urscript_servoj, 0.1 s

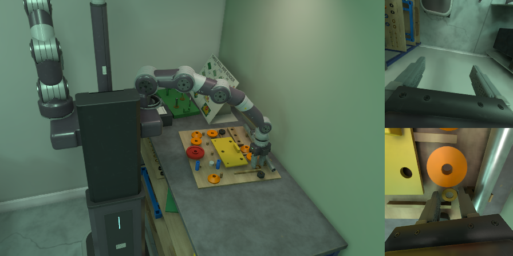R joints 112 82 11 39 -7 46 65, -159 -696 30, -9 -2 -100, 14 -99 0, 38. L joints 4 2 16 109 0 53 -4, 385 208 367, 0 0 -100, 0 100 0, 94. Torso joints 904. Base. Camera -1170 86 1082, 75 -31 -58, -33 -94 8
servoj([1.9463, 1.4270, 0.1918, 0.6791, -0.1138, 0.7946, 1.1322]) # right
rq_move(153) # right
servoj([0.0645, 0.0408, 0.2827, 1.8944, 0.0010, 0.9249, -0.0652]) # left
rq_move(0) # left
set_torso([0.904])
set_base([0.000, 0.000, 0.0000])

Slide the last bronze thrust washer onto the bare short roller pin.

servoj([1.9455, 1.4327, 0.1930, 0.6765, -0.1147, 0.7890, 1.1337]) # right
set_base([0.000, 0.000, 0.0002])
